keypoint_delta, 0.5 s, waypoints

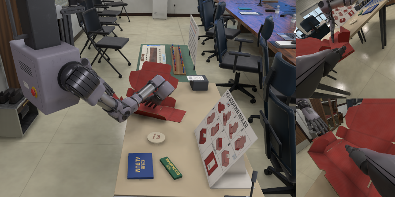R -18 851 1424, -55 80 -25, -7 25 97, 29, tips 56 104 74, 30 143 97, 5 153 102, -20 146 96, -45 124 83. L -324 849 1623, -3 100 -6, -93 -1 36, 27, tips 56 -104 75, 30 -143 97, 5 -148 108, -20 -145 98, -44 -120 88. Base. Camera 1664, 1 47 88, 100 -1 0

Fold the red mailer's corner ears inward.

R497520498493482481491492478t500500500i500499501m500500500r503472522l500500500 L555461508537500445544477448t500500500i500501500m500495495r500500500l499498497 B500500500
